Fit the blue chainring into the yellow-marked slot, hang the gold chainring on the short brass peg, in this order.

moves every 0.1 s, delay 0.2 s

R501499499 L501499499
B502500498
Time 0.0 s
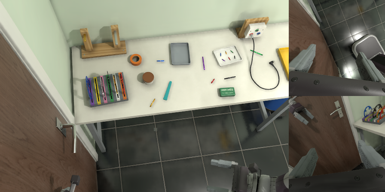C565 R561777302405521521526522594094e618697281 L450775280515593533591500458094e492682235

B509499493
B518498487
B527497480
B536496474
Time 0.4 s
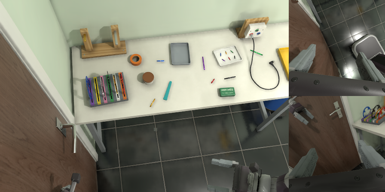C565 R562776302405521522526521594094e618697282 L451774282516593533590500457094e491682237

B543494468
B550493463
B556492458
B560492455
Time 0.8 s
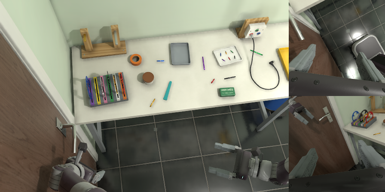C565 R565777318407521529533522592094e620697293 L453775306518593532587500450094e490682258

B564491453
B567490451
B568490449
B568490449
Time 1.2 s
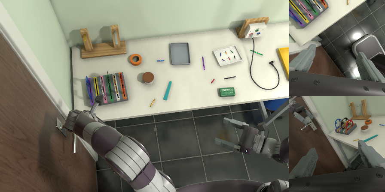C565 R576777348412521543547522586094e626697313 L463775354523593528578500438094e492682295

B567490450
B564491452
B560492455
B555493460
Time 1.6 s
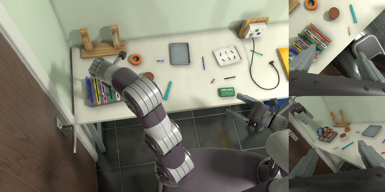C565 R592777377420521556559522577094e635697334 L481775399527593524568500427094e501682336

B550493463
B543494468
B535496474
B526497480
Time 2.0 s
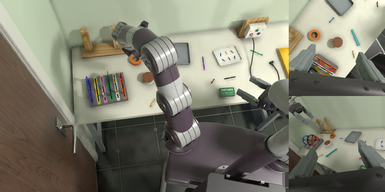C565 R607777397427521565568522570094e645696349 L500775432529593521559500419094e512682369

B517498487
B509499494
hold
hold
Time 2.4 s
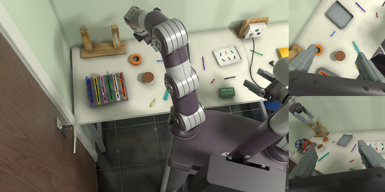C565 R615777405430521569572522566094e651696357 L510775446530593519554500416094e520682384

hold
hold
L502497504506503501460
L502493508513506502460
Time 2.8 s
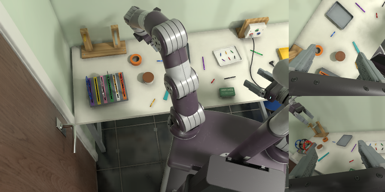C565 R614777405430521569572522566094e651697357 L509774446530593520554500416094e520682385

L499488511521510506460
L495485513527512511464
L485484510529511520500
L474485504527509528500
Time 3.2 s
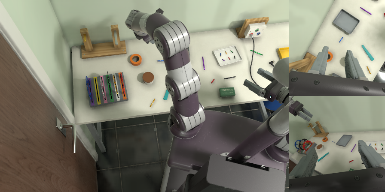C565 R615777405430521569572522566094e651697358 L509771450528588538544523413025e521680382

L466491492518505533500
L460497483509502535500
L460502475501500533500
L461506469495498530500
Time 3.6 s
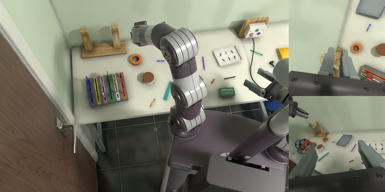C565 R615777405430521569572522566094e651697358 L498767451499577563515563424018e526676372

L463507466491497527500
L470508468489498522500
L477507473490498516500
L480505478491498513500e501503497
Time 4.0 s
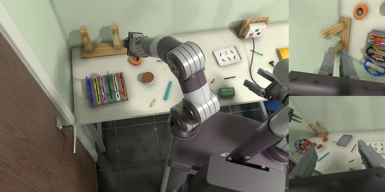C565 R615777405430521569572522566094e651697358 L481769438465574558490558419018e531680364

Re501500501 L481505479491498512500e498497502
L480505477491498512500
L473508465486497516500
L464510452480496522500
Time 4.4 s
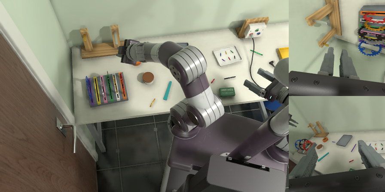C565 R615777405430521569572522566094e652697358 L473772428450573546482543412018e532683362

L458508448478498526500
L457504449478501529500
L457503450477504530500
L459505451476506530500
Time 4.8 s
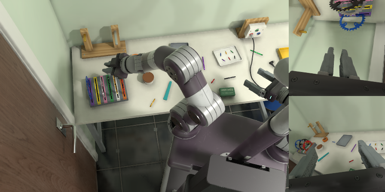C565 R615777405430521569572522566094e652697358 L457776409427563525475510404018e529685363

L463511453475508527500
L466519456476510522500
L475535467482515509500
L486550480490520496500
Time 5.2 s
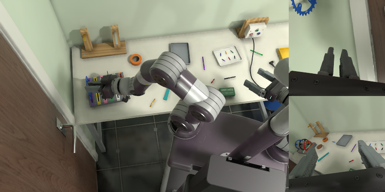C565 R615777405430521569572522566094e652696358 L440780388408536517470464412018e519695364

L499558494501526485500
L510556504511529477500
L518548506514526473500
L521538504512522474500
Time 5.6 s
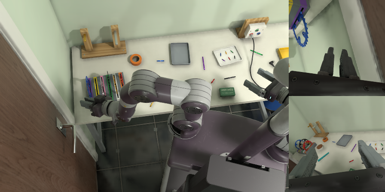C565 R615777405430521569572522566094e652697358 L434801382421545542440461430018e502708357

L518526501509516480500
L514517499506510485500
L509507500503505492500
hold
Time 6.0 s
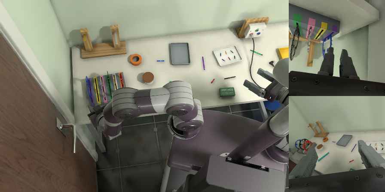C565 R614777405430521569572522566094e652697358 L441815383454556569415495447018e488716345

hold
hold
hold
hold
hold
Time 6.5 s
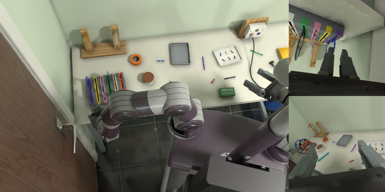C565 R614777405430521569572522566094e652697358 L443817384458557571414500449018e486718344

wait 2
L500499501500502500500
L499500503500505500500
L497500505500508500500
L496501507500510500500
L495501509500513500500
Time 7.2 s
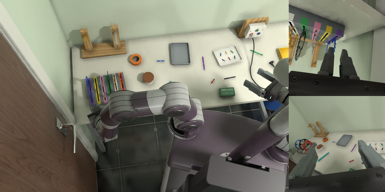C565 R614777405430521569572522566094e652697358 L442817384460557572413500451018e485718344

L495502511500515500500
L495503514500513500500
L494503518500510500500
L495504521
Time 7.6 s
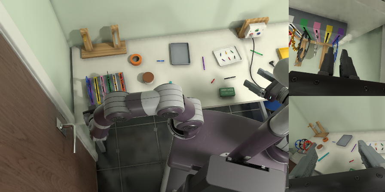C565 R614777405430521569572522566094e652697358 L440818388475558578405500470018e480721344

L496504523
L497503520500500500500
L498502514
L499501507
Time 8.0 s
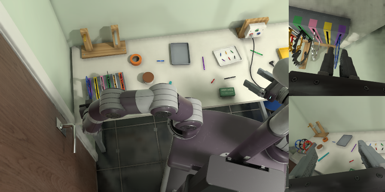C565 R614777405430521569572522566094e652697358 L437820397483558580402500479018e477725350

hold
hold
hold
L501499500500500500482
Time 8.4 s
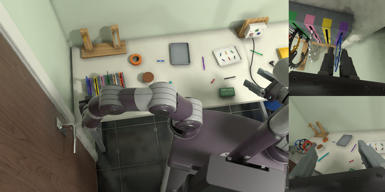C565 R614777405430521569572522566094e652697358 L436821401483558580402500479018e476726352

hold
hold
hold
L502495500
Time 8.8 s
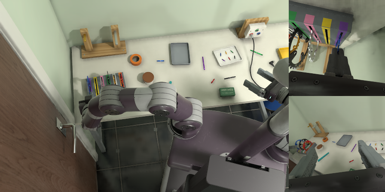C565 R614777405430521569572522566094e652697358 L436821401483558580402500479002e476726352

L502489500
L502481500
L502473500
L509475502
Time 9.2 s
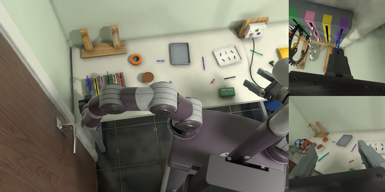C565 R614777405430521569572522566094e652697358 L436818401483558580402500479002e477724352

L519484504
L521496504
L514505502
L507507501
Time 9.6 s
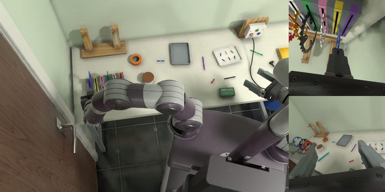C565 R615777405431521569572522566094e652697358 L441810402482558580402500478002e481716353

hold
hold
hold
hold
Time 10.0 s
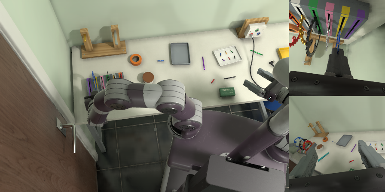C565 R614777405430521569572522566094e652696358 L444812402483558580402500479002e482716353

L500499500
L499500500
L500502499
L501503499
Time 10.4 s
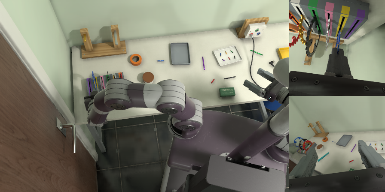C565 R614777405430521569572522566094e652697358 L443812402483558580402500479002e482716353

L501504500
L501504500
L501504500
L501504500
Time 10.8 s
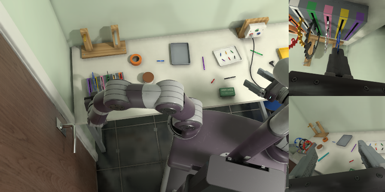C565 R614777405430521569572522566094e652697358 L443814402483558580402500479002e481718353

L501504500
L501504499
L501504499
L501504500
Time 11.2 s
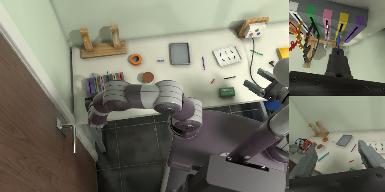C565 R614777405430521569572522566094e652697358 L443816402483558580402500479002e480720354

L501504500
L501504500
L501504500
L501504500
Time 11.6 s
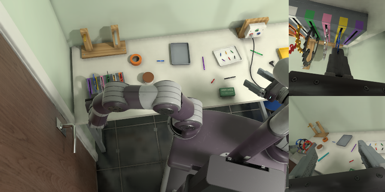C565 R614777405430521569572522566094e652697358 L443818402483558580402501479002e479722354

L501505499
L501505499
L501504500
L501499500
